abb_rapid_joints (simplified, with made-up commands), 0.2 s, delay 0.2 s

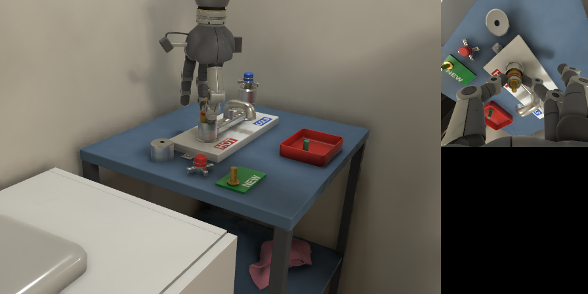R joints -17 42 -13 94 -1 52 18, 645 81 86, 0 0 -100, 84 -54 0, 26, tips 0 -26 175, 30 94 176, 0 23 178, -30 100 175. Torso joints 789. Base. Camera 51 741 369, 59 -71 -38, -75 -66 4
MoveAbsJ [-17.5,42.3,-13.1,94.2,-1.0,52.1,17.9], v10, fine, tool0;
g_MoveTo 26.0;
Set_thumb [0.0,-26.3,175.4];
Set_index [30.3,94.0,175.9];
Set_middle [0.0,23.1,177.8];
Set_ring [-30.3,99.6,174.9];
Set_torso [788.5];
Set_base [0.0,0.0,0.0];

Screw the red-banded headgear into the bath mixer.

MoveAbsJ [-16.2,42.1,-11.4,94.4,-2.5,51.7,12.8], v40, fine, tool0;
g_MoveTo 31.1;
Set_thumb [0.0,-29.3,175.5];
Set_index [30.3,94.1,175.8];
Set_middle [0.0,26.4,178.1];
Set_ring [-30.3,99.3,175.0];
Set_base [-0.1,0.0,0.0];
